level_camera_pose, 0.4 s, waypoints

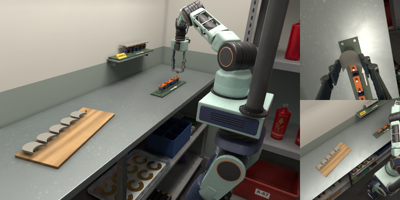R 206 424 1595, 3 100 5, 86 0 -51, 55. Base. Camera 531, 2 38 92, 100 -6 0
R552606649503600505586500449055 B500500500

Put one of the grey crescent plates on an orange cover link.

R551607648503600505586500449044
